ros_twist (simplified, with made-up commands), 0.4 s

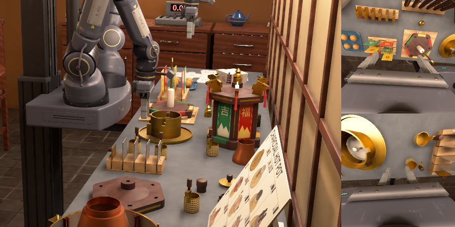R 275 -160 130, 0 0 -100, 3 -100 0, 40. L 366 441 331, 0 0 -100, 0 -100 0, 110. Base. Camera 579 -1893 651, -12 95 -28, 99 13 4

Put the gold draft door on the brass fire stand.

right_twist: {linear: {x: -0.086, y: -0.247, z: 0.003}, angular: {x: 0.01, y: 0.00, z: -0.04}}
right_gripper: {position: 0.040}
left_twist: {linear: {x: 0.000, y: -0.001, z: 0.000}, angular: {x: 0.00, y: 0.00, z: 0.00}}
left_gripper: {position: 0.110}
cmd_vel: {linear: {x: 0.000, y: 0.000}, angular: {z: 0.000}}
